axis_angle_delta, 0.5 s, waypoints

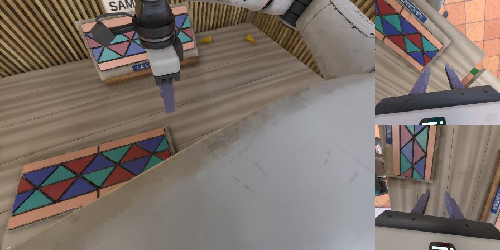R 388 -127 950, 0 1 -100, 97 -23 0, 48. L 383 330 950, 0 -1 -100, -60 80 0, 50. Base. Camera 128 -35 1264, 44 -27 -86, -52 -86 0

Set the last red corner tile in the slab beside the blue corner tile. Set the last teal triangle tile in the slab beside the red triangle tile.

right position: 4.2 -12.8 1.5; rotation: -0.36 0.21 -0.91 0.8
left position: -0.2 2.4 1.5; rotation: 0.16 0.03 0.99 2.9
base: 0.0 0.0 0.0
